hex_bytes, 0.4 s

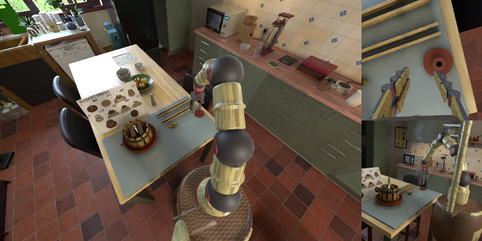R 123 800 662, -1 100 -1, 95 1 33, 55. Base. Camera 911, 0 83 56, 100 0 0

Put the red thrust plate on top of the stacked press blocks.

867A2193780280D817954800800800
